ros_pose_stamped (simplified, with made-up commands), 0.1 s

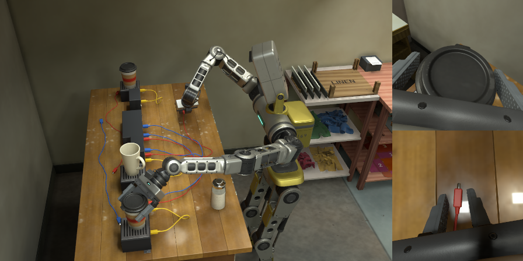R 433 -294 1116, 7 -57 -82, -99 -12 0, 29. L 745 482 1273, 78 41 -46, 47 -88 0, 109. Base. Camera 697 1521 2411, -14 -78 -61, -98 18 0
right_pose: {position: {x: 0.4326, y: -0.2944, z: 1.1156}, orientation: {x: 0.715, y: -0.631, z: 0.225, w: 0.199}}
right_gripper: {position: 0.0290}
left_pose: {position: {x: 0.7446, y: 0.4819, z: 1.2729}, orientation: {x: -0.830, y: -0.207, z: -0.502, w: 0.123}}
left_gripper: {position: 0.1089}
base: {forward: 0.0000, left: 0.0000, turn_left: 0.000}

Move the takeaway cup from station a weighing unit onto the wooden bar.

right_pose: {position: {x: 0.4327, y: -0.2944, z: 1.1146}, orientation: {x: 0.715, y: -0.631, z: 0.225, w: 0.199}}
left_pose: {position: {x: 0.7441, y: 0.4817, z: 1.2729}, orientation: {x: -0.831, y: -0.207, z: -0.502, w: 0.123}}
